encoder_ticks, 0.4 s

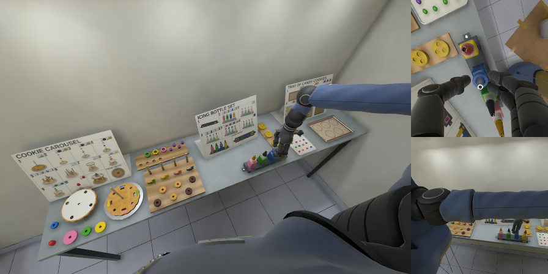R joints 90 78 -116 113 -65 -9 -38, 552 -558 123, 0 1 -100, -95 33 0, 36, tips 0 -30 176, 15 28 178, -15 29 178. Torso joints 873. Base. Head -15 50. Camera 138 -21 884, 61 -16 -77, -26 -97 0
3077,2935,723,3331,1309,1941,1611,36,0,-30,176,15,28,178,-15,29,178,873,0,0,2048,1879,2618

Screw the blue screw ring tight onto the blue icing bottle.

3081,2932,708,3328,1322,1937,1361,28,0,-26,176,15,23,178,-15,25,178,875,0,0,2048,1880,2618
